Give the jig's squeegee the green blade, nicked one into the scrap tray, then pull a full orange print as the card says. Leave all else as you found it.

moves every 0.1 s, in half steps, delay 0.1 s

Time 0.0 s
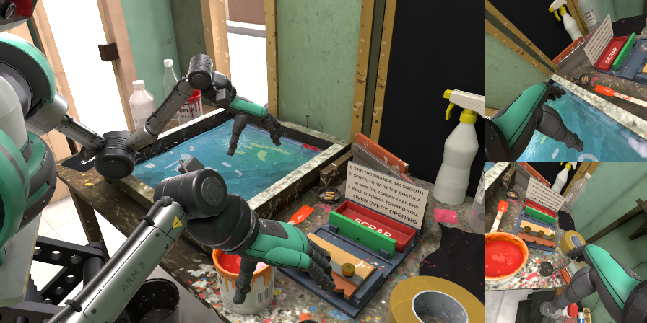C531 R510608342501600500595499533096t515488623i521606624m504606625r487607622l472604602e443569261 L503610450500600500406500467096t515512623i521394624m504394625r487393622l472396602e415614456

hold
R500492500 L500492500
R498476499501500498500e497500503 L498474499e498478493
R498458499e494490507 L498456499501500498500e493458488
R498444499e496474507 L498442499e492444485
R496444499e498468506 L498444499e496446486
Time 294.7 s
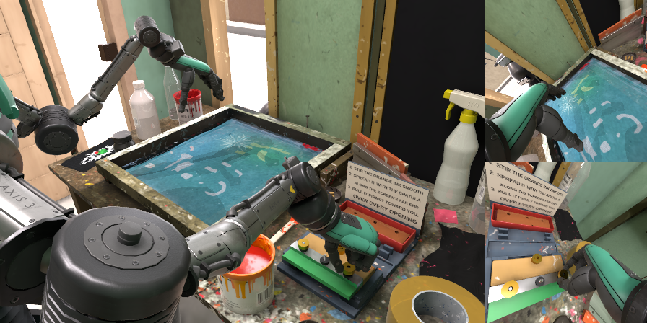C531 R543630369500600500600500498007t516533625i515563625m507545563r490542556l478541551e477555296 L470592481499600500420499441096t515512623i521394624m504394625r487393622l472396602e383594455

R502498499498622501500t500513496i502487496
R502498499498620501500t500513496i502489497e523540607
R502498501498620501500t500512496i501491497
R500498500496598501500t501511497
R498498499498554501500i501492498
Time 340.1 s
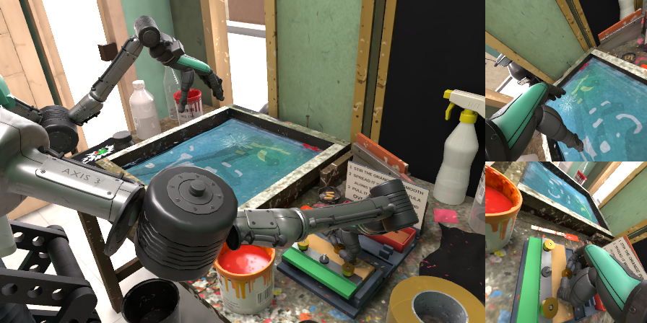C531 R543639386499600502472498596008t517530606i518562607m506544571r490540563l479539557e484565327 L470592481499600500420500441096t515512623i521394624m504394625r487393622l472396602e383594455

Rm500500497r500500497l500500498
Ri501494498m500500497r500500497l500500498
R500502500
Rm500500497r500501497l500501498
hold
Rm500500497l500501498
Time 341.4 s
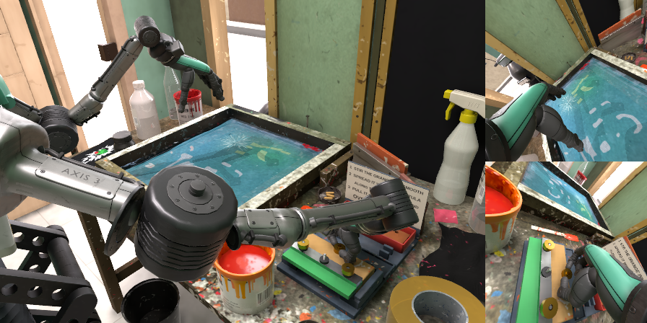C531 R543639386499600502472498596008t517530607i518562608m506545563r490542556l478541551e484565326 L470592481499600500420500441096t515512623i521394624m504394625r487393622l472396602e383594455

R499470498
R498464493
R499468483
R500478471
R500490458500500500500
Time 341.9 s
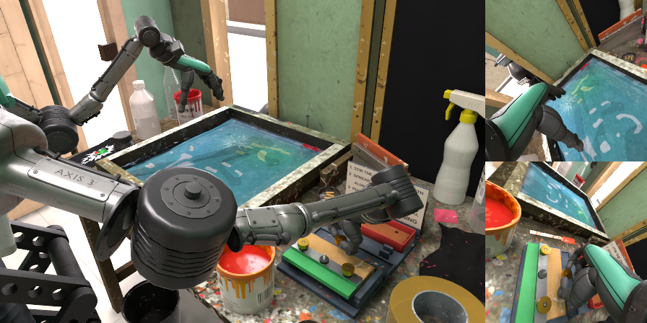C531 R543631384499600502472498596008t517530607i518562608m506545563r490543556l478542551e484562321 L470592481499600500420500441096t515512623i521394624m504394625r487393622l472396602e383594455

R500496452
R498500449
R500500452
R499500460
R500500473
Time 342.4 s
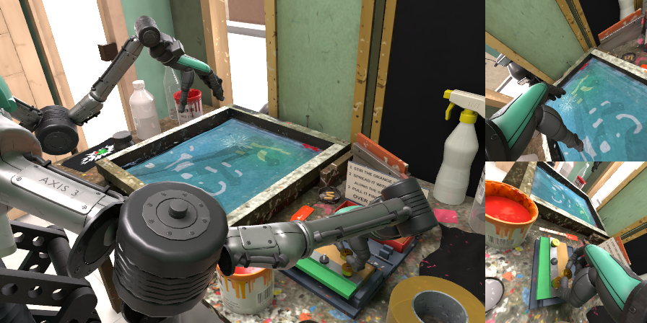C531 R543630372500600502472498596008t517530607i518562608m506545563r490543556l478542551e483561312 L470592481499600500420499441096t515512623i521394624m504394625r487393622l472396602e383594455

R500498485
R500498494
hold
hold
hold
R500504500
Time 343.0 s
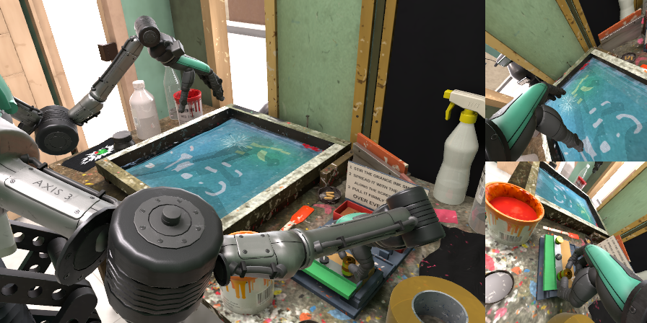C531 R543630368499600502472498596008t517530607i518562608m506545563r490543556l478542551e482561310 L470592481499600500420500441096t515512623i521394624m504394625r487393622l472396602e383594455

R499506502
R499508502
R499506502
hold
hold
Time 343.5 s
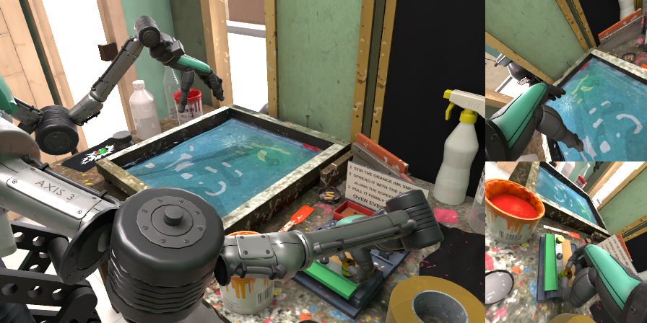C531 R543632369499600502472498596008t517530607i518562608m506545563r490543556l478542551e482561311 L470592481499600500420499441096t515512623i521394624m504394625r487393622l472396602e383594455

hold
R500500500
R500502500
hold
R500502500
R500502500
R498502499
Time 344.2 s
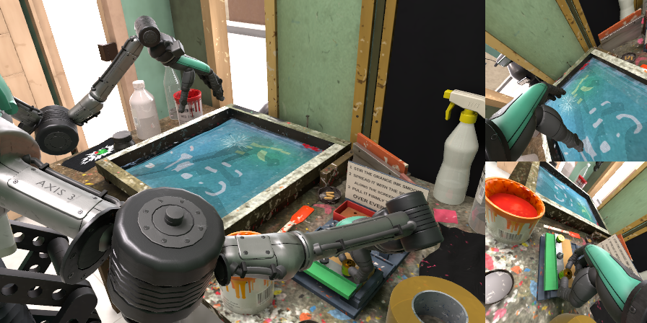C531 R543632369499600502472498596008t517530607i518562608m506545563r490543556l478542551e482562311 L470592481499600500420500441096t515512623i521394624m504394625r487393622l472396602e383594455

R498502499
R500504500
R500498500
hold
hold
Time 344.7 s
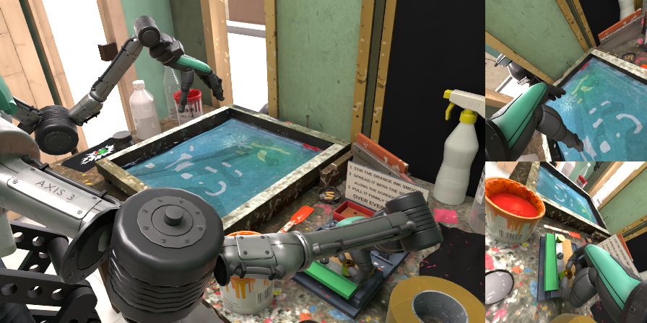C531 R543632369499600502472498596008t517530607i518562608m506545563r490543556l478542551e482562311 L470592481499600500420500441096t515512623i521394624m504394625r487393622l472396602e383594455

R500500500
hold
hold
Rt500502499i500497499
Rt500500499i500499500
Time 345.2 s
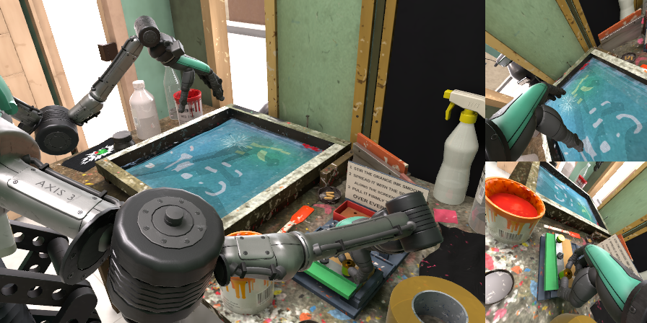C531 R543633369499600502472498596008t517530607i518562608m506545563r490543556l478542551e482562311 L470592481499600500420500441096t515512623i521394624m504394625r487393622l472396602e383594455

Rt500499500i500501500
Rt500498500i500502500
Rt500497500i500502499
Rt500497500i500503499
Rt499495500i499506500m500499504r500499504l500498503
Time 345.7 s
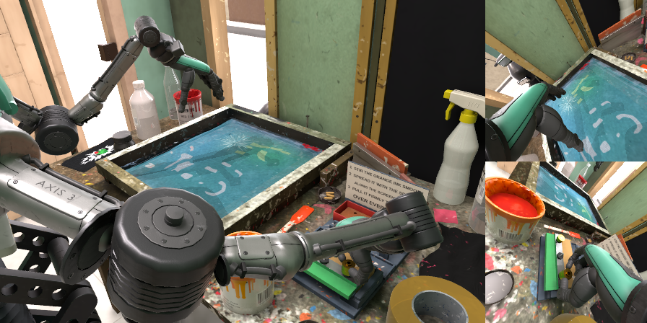C531 R543633369499600502472498596012t517527607i518565608m506545563r490543556l478542551e482562311 L470592481499600500420500441096t515512623i521394624m504394625r487393622l472396602e383594455

Ri499505500m500498507l500499503
Rt500498500m500498507r500498507l501498506
Rm500500506r500500504l501499503
Rm500501505r500501503
R500498500r500500502l500500502
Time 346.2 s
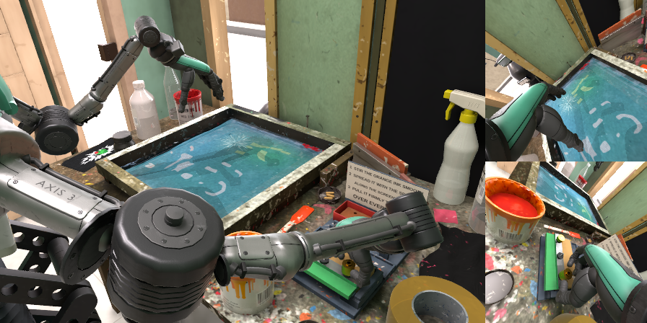C531 R543633369499600502472498596018t517523607i517570608m506543571r490541563l478540556e482562311 L470592481499600500420500441096t515512623i521394624m504394625r487393622l472396602e383594455

hold
hold
R500494500r500499501l501500502
R500490500
R499482498r500499501
R499472498r500500501
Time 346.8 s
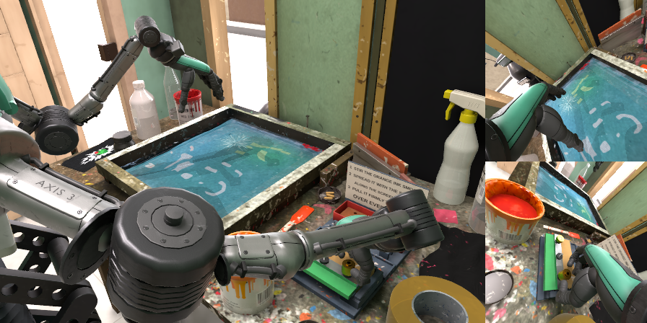C531 R543631369499600502472498596018t517523607i517570608m506544574r490541565l479539559e482561311 L470592481499600500420499441096t515512623i521394624m504394625r487393622l472396602e383594455

R500460500r500500501
R500452500
R500452500
R500462500
R498478499
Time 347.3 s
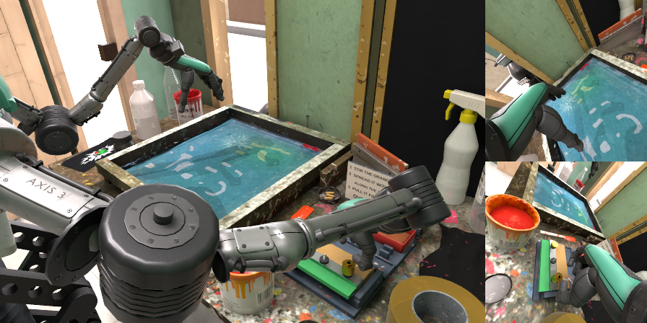C531 R543622369500600502472498596018t517523607i517570608m506544574r490540566l479540559e482558307 L470592481499600500420499441096t515512623i521394624m504394625r487393622l472396602e383594455

hold
R500496500
hold
R500500500
Rt500500501i500501502
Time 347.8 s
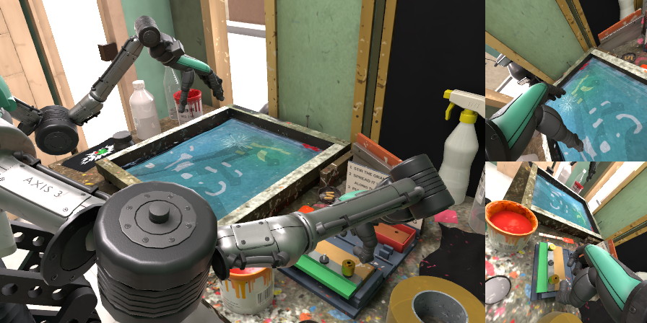C531 R543619369499600502472498596018t517523607i517570608m506544574r490540566l479540559e482557307 L470592481499600500420499441096t515512623i521394624m504394625r487393622l472396602e383594455

Rt501495508i499508510
Rt501482516i498521516
Rt500471515i499528513
Rt500472508i500522506
Rt498482501i500513500
Rt497492499
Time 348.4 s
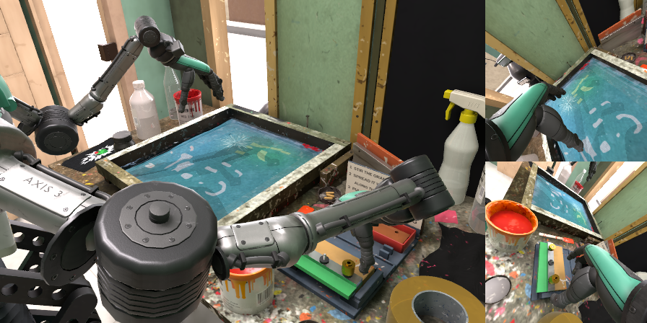C531 R543619369499600502472498596061t518496624i515600625m506544574r490540566l479540559e482557307 L470592481499600500420500441096t515512623i521394624m504394625r487393622l472396602e383594455

Ri500502499
Rt499499500
R500498500498504501500t500505501i500495501
R501498502494512507500t500511502i500492501
R504496501494522515500t500513501i500490500
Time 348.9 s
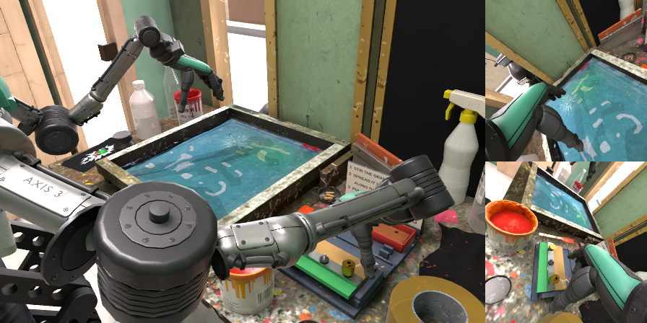C531 R543619369499600502473498596068t515488623i515600625m506544574r490540566l479540559e482557307 L470592481499600500420500441096t515512623i521394624m504394625r487393622l472396602e383594455

R504496501495536524500t500511501
R504496499496544528500t500506499
R504496499499548531500t500505499i500495499
R505496497501548532500t500508499i500490499
R506496495505548531500t500509500i500489500
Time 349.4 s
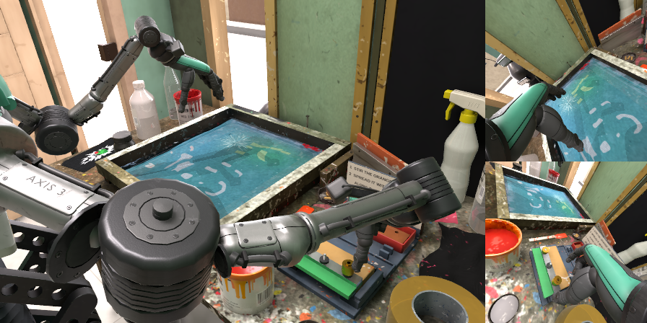C531 R543618369479598502505499600047t515504625i515588626m506544574r490540566l479540559e482557308 L470592481499600500420500441096t515512623i521394624m504394625r487393622l472396602e383594455

R506496495508550529500t500510500i500488500e494496479
R504498493510550530500t500510500i500495500
R502498494512548529500t500509500i500495500
R502498494515548527500t500500499i500496500
R500498494517548526500t500499500i500498500
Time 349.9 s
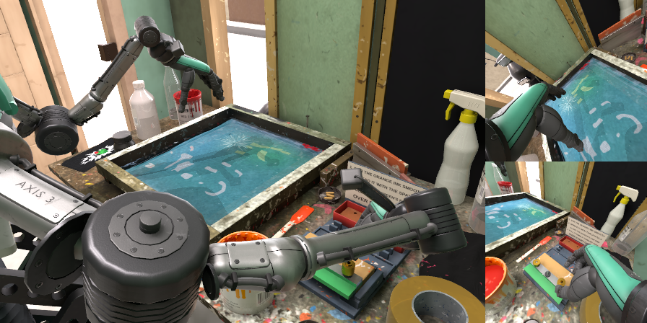C531 R543617368458588524548499588025t515519625i515574625m506544574r490540566l479540559e480557303 L470592481499600500420499441096t515512623i521394624m504394625r487393622l472396602e383594455

R500498492522550525500t500501500i500499500
R498500491522550523500t500507499i500496499m500500499r500500499l500500499
R498500493523548521500t500502500i499500500m500500501r500500501l500499500
R495504494522544517500t500501500i500501500m500500501r500500501
R495508494521540513500e471498464
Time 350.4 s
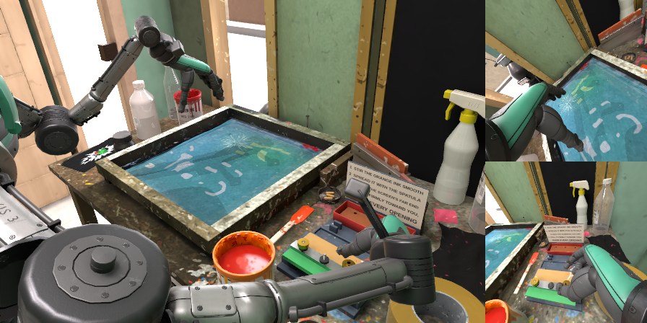C531 R544616368459571558582500558019t515522624i515570625m506543573r490540566l479539559e473556291 L470592481499600500420499441096t515512623i521394624m504394625r487393622l472396602e383594455

R495510494520536510500e471508471
R495514496517530507500r500500499e477516481
R497516497515528505500e475518484
R496518499515526505500e473526486
R494516498515526505500e469536487
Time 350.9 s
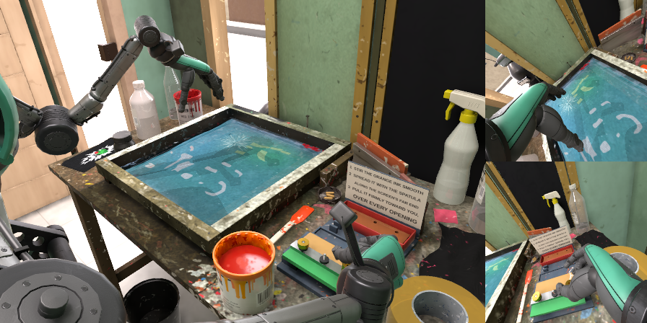C531 R543619368476556579595499530021t515522624i515572625m506544574r490540566l479539560e466557284 L470592481500600500420500441096t515512623i521394624m504394625r487393622l472396602e383594455

R494516498513526504500e462544489
R497514495512524501500
R497510497510518501500
R498506499506510500500
hold
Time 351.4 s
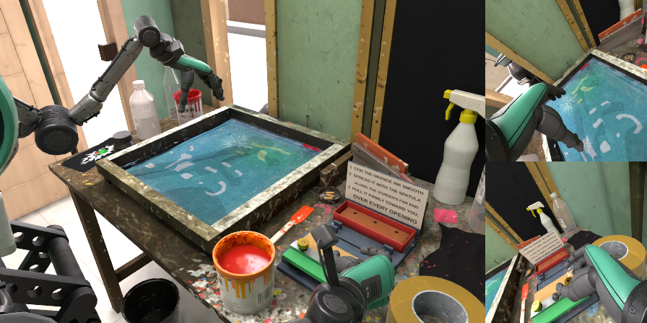C531 R543622368492546588600500509021t515522624i515572625m506544574r490540566l479539559e458567282 L470592481500600500420500441096t515512623i521394624m504394625r487393622l472396602e383594455

hold
hold
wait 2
R499506498t500501500
R499512498t500505499i500495499m500500498r500500499l500501499
R499516498t500502500i500499500m499500500r500500501l500501500e492520506
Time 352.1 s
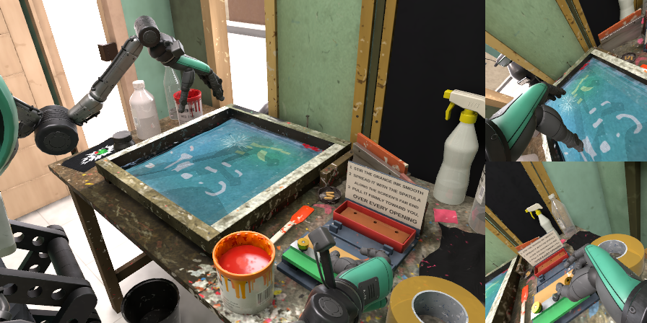C531 R543623368493545589600499508021t515522624i515572625m506544574r490540566l479539559e457568282 L470592481499600500420500441096t515512623i521394624m504394625r487393622l472396602e383594455

R500516500t500502500i500499500m499500500r500500501e491524508
R500516500t500505499i500495499m500500498r500500498l501500499e493520508
R500512500t500499500i499500500m501500500r500500499l501500500e496514507
R500506500t500503500i500497500m501500500r500500499e496508505
Rt500497501i500502501m500500502r500500501
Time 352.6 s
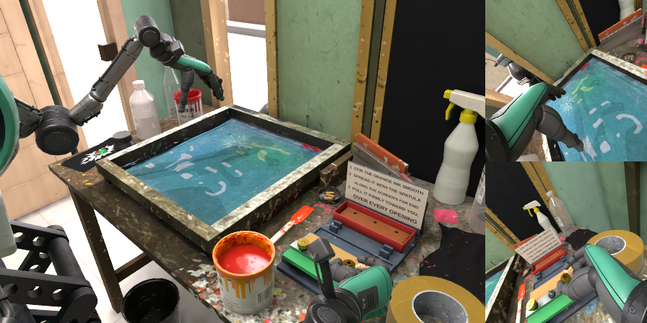C531 R543627367493545589600499508014t515527623i515568624m506543572r490540565l479539559e455573284 L470592481500600500420500441096t515512623i521394624m504394625r487393622l472396602e383594455

hold
hold
hold
R500504500
R500506500
R500508500e494512505
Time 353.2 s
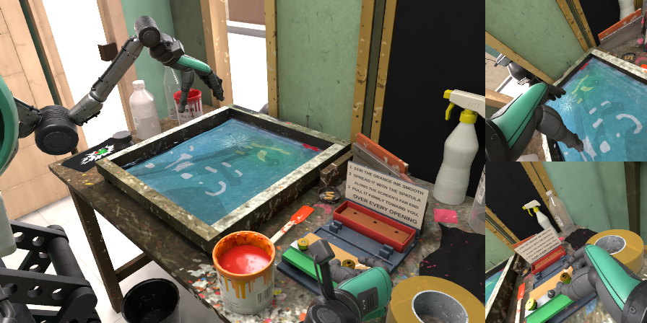C531 R543628367493545589600499508017t515524624i515570625m506543574r490540566l479539559e455574284 L470592481499600500420499441096t515512623i521394624m504394625r487393622l472396602e383594455

R498506501e492514506
R498506499e493512504
R500504500e495508503
Re497506503
hold
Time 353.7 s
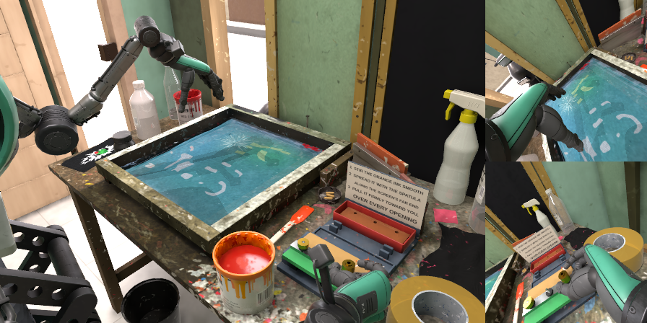C531 R542629367493545589600499508017t515524624i515570625m506543574r490540566l479539559e454577286 L470592481499600500420499441096t515512623i521394624m504394625r487393622l472396602e383594455

hold
hold
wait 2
R500500500
R500502500
Re494510505
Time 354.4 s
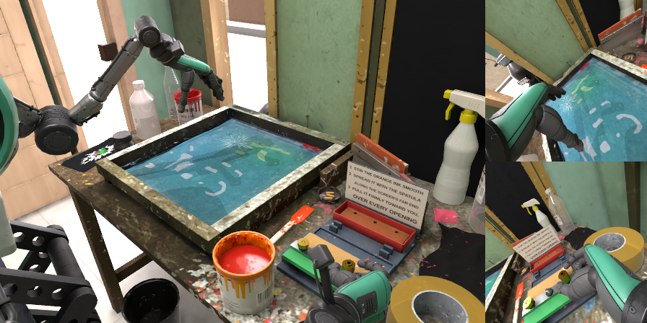C531 R543630368493545589600499508017t515524624i515570625m506543574r490540566l479539559e454577286 L470592481499600500420499441096t515512623i521394624m504394625r487393622l472396602e383594455

R500502500
hold
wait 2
Rt500506500i500495500
hold
Ri500495500
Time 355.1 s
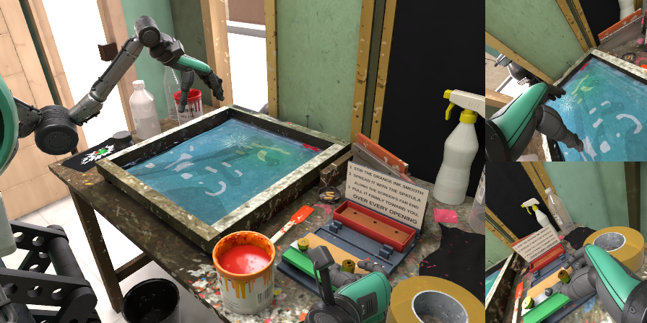C531 R543630368493545589600499508016t515525624i515569626m506543574r490540566l479539559e453578287 L470592481499600500420500441096t515512623i521394624m504394625r487393622l472396602e383594455

Rt500501500
Rt500507498i500493498m500500499r500500499l500500499
Rt501514496i502486496m500500497r500500497l500500497
Rt501517495i502483495
Rm500500497r500500497
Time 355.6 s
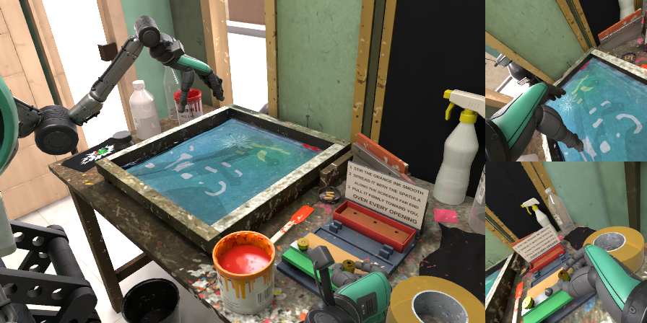C531 R543630368493545589600499508007t515531624i515563625m506543573r490540565l479539558e453578287 L470592481499600500420500441096t515512623i521394624m504394625r487393622l472396602e383594455

Rt502516495m500500497r500500497l501501498
Rm500500497l501501498
Ri503486495m500500497r500500497l500501498
Rt501514496m500500497l500500498
Rt501513496i502487496m500500497r500501497l500500498
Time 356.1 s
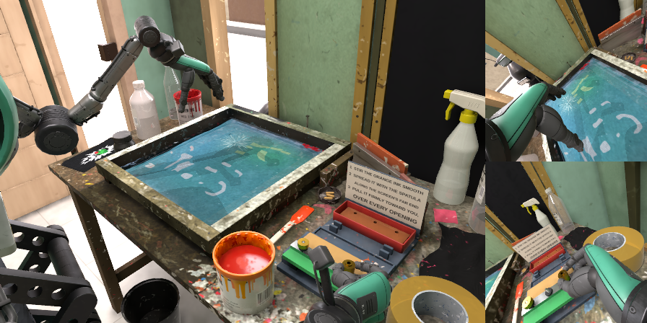C531 R543630368493545589600499508006t515531624i515562625m507544568r490540560l479540554e453578287 L470592481499600500420500441096t515512623i521394624m504394625r487393622l472396602e383594455

R500498500t501514496m500500497l500501498
R500494500t501515495i501487495m500500497l500501498e498502499
R500488500t502514496m500501498r500501499e497500497
R500484500e497496495
R500478500t502515495i503486495m500501499r499501499e502490492
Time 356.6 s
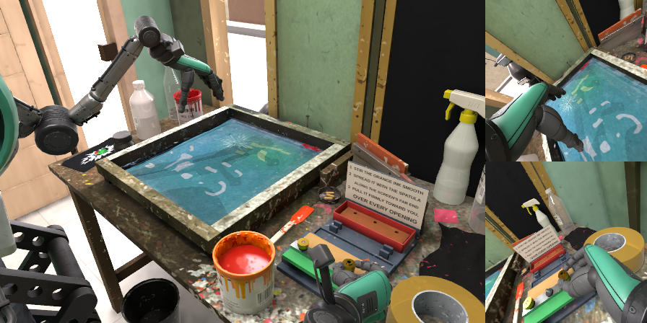C531 R543629368493545589600499508007t515531624i515562625m507544564r490541557l478541551e452578286 L470592481499600500420499441096t515512623i521394624m504394625r487393622l472396602e383594455

R500478500498496501500t501516495i502485495r499501499e509482490
R502480501492488500500
R503480503486480498500i502485495r500501499
R505480504482474497500
R506480502481470494500
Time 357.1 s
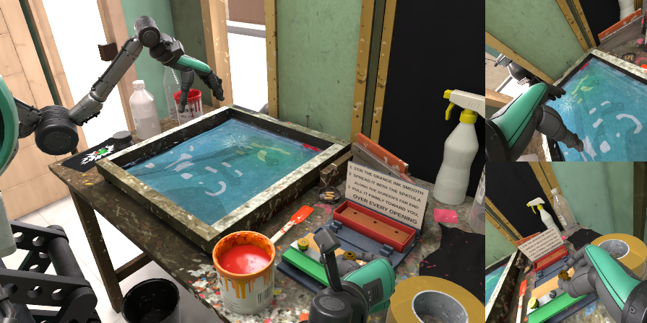C531 R543624368487550586599500516007t515531624i515562625m507545563r490542556l478541551e456573284 L470592481499600500420500441096t515512623i521394624m504394625r487393622l472396602e383594455

R504480501481468494500
R503480503481468492500
R503482505476476491500
R502486509470486487500
R501490511463498485500
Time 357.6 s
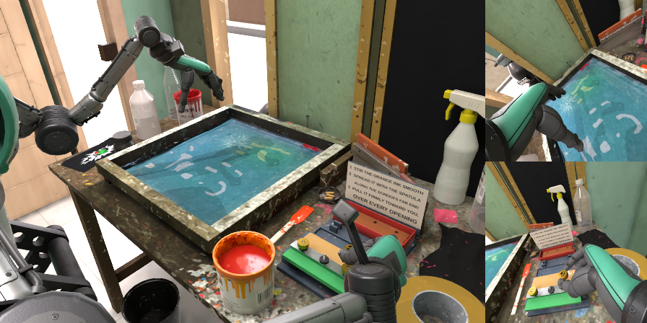C531 R543620368470566569591500541007t515531624i515562625m507545563r490543556l478541551e465566287 L470592481499600500420500441096t515512623i521394624m504394625r487393622l472396602e383594455

R498494514457506483500
R496494513455512483500
R496496513455514483500
R500496515455514483500
R502498515453514482500
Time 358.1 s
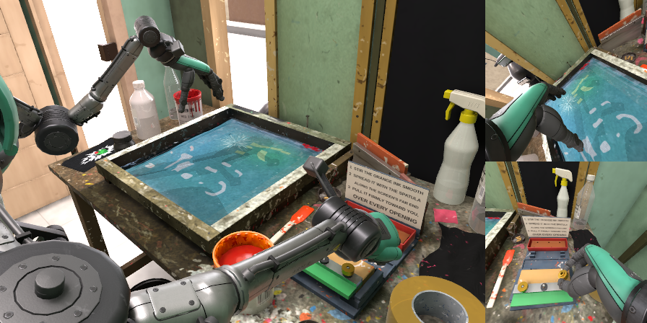C531 R543619370483590541593501536007t515531624i515562625m507545563r490543556l478541551e469553286 L470592481499600500420500441096t515512623i521394624m504394625r487393622l472396602e383594455

R504500516451516483500
R504500516451516483500
R501500517450514485500
R501504517450514487500
R501508519447512489500
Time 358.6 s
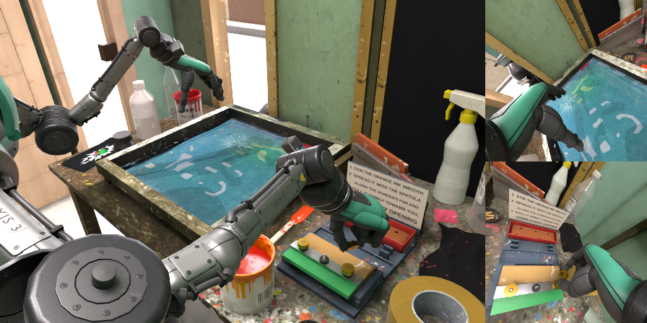C531 R545619373500600501597500524007t515531624i515562625m507545563r490543556l478541551e474561295 L470592481499600500420500441096t515512623i521394624m504394625r487393622l472396602e383594455

R502514521445510490500
R502520521442508491500
R500524521440506493500
R500524521440506493500
R500526521440506493500
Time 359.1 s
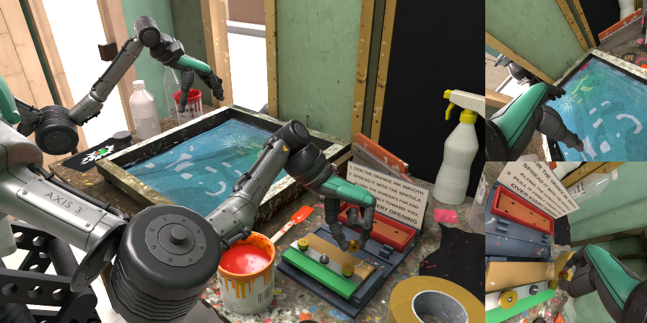C531 R546623376507588453599500514007t515531624i515562625m507545563r490543556l478541551e480570319 L470592481499600500420500441096t515512623i521394624m504394625r487393622l472396602e383594455

R501526519442506493500
R501528519441506495500
R501524517447506497500
R500518513459504496500
R500512506474502496500
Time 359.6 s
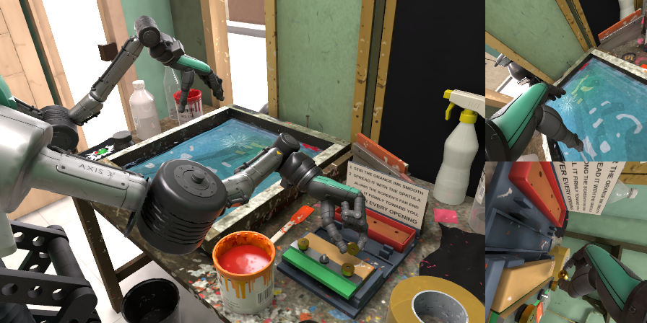C531 R547627379507553415600500508007t515531624i515562625m507545563r490543556l478541551e478574348 L470592481499600500420500441096t515512623i521394624m504394625r487393622l472396602e383594455

hold
hold
hold
hold
hold
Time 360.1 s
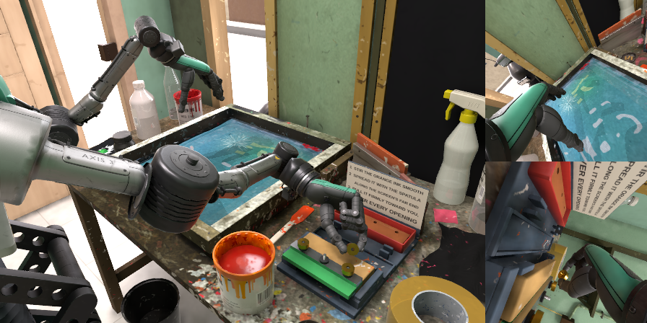C531 R547628380507543410600499507007t515531624i515562625m507545563r490543556l478541551e476574356 L470592481499600500420500441096t515512623i521394624m504394625r487393622l472396602e383594455

R500504500
R500508500
R498512499
R498514499
R500512500
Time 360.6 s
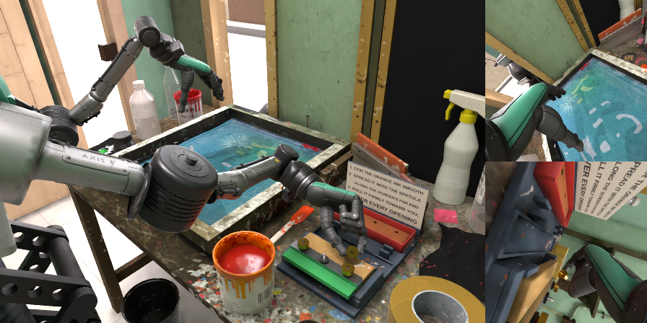C531 R547630380507543410600499507007t515531624i515562625m507545563r490543556l478541551e475575357 L470592481499600500420499441096t515512623i521394624m504394625r487393622l472396602e383594455

R499508502
hold
hold
R500500500
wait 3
R500502500
R500506500
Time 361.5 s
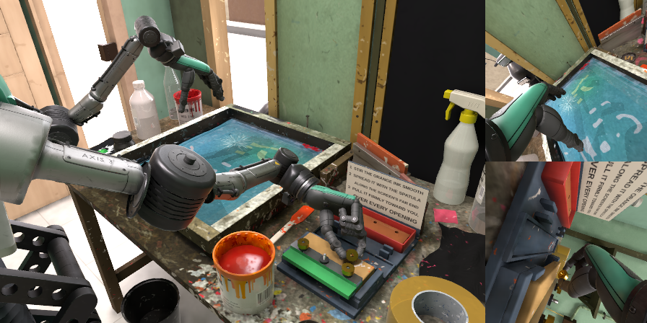C531 R547632380507543410600499508007t515531624i515562625m507545563r490543556l478541551e474575359 L470592481499600500420499441096t515512623i521394624m504394625r487393622l472396602e383594455

R498506499
R498504499t502517495
R500504500
hold
R500502500
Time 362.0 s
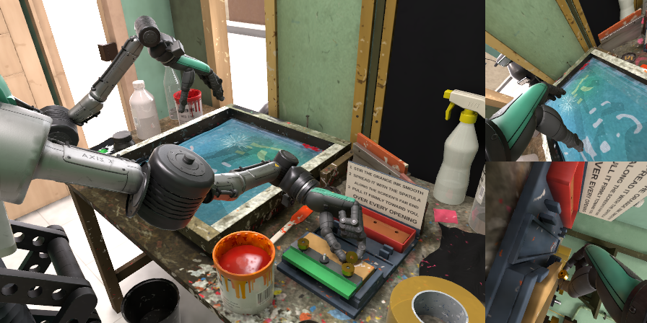C531 R547634380507543410600499508007t515532624i515562625m507545563r490543556l478541551e473575360 L470592481499600500420500441096t515512623i521394624m504394625r487393622l472396602e383594455

R501498498
hold
hold
hold
hold
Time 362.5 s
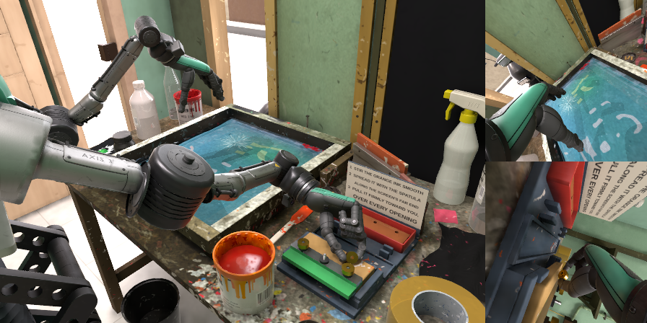C531 R547633380507543410600499508007t515532624i515562625m507545563r490543556l478541551e474575360 L470592481499600500420499441096t515512623i521394624m504394625r487393622l472396602e383594455

hold
R500500500t501508498i501492498
Rt499500500i500499500
Rt500499500i500501500
Rt500499500i500501500
Rt500498500i500502500
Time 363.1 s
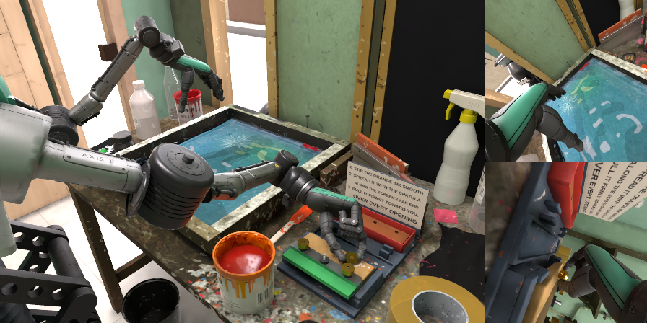C531 R547634380507543410600499508010t515530624i515564625m507545563r490543556l478541551e473575360 L470592481499600500420500441096t515512623i521394624m504394625r487393622l472396602e383594455

Rt500498500i500503500
Rt500497500i500503500
Rt500497500m500499503r500499502l500499502
Rm500499506r500499504l500499503
Rt500498500i500501500
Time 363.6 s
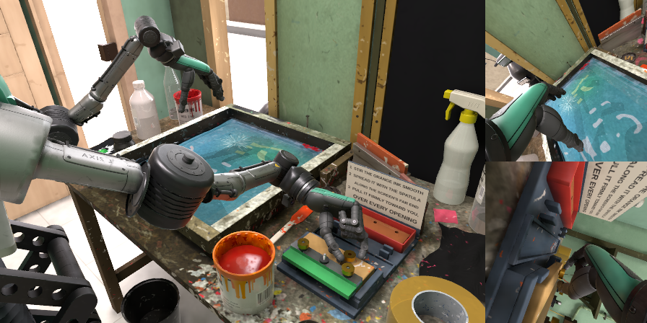C531 R547634380507543410600499508015t515526624i515568625m507544564r490542557l478541552e473575360 L470592481499600500420500441096t515512623i521394624m504394625r487393622l472396602e383594455

Rm500501505r500499506l501499505
Rm500501504
Rr500499505l500500503
Rm499500502r500500502l500500502
Rm499500502r500500502
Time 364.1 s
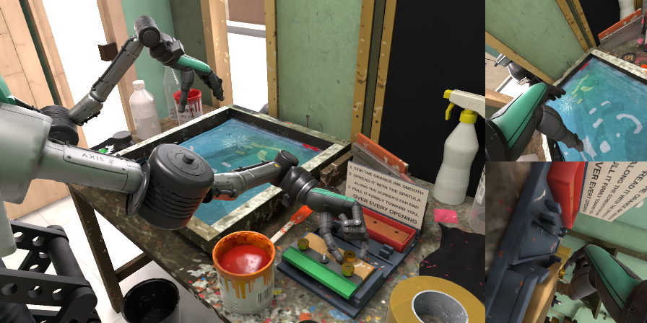C531 R547634380507543410600499508017t515525624i515569625m507544571r490540565l478540558e473575360 L470592481499600500420500441096t515512623i521394624m504394625r487393622l472396602e383594455

hold
Rl500499501
R500498500499500502500t501498500i500502500m500499501
R500494500
R500488500498500501500t500498500
R498482499m500500501l501500500
R498478499504498501500
